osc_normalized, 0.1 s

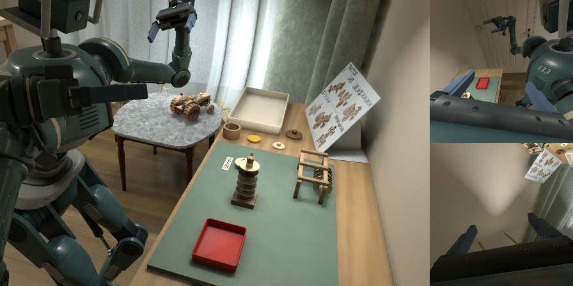R 349 -332 1323, 86 51 0, -47 79 -39, 110. L 281 177 1294, 0 -95 -31, -93 11 -35, 110. Base. Camera 520 -787 1527, -7 85 -51, 99 13 7

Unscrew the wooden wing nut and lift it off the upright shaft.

[0.050, 0.045, 0.051, 0.110, 0.005, 0.034, -1.00, 0.000, 0.000, 0.000, 0.000, 0.000, 0.000, -1.00, 0.000, 0.000, 0.000]
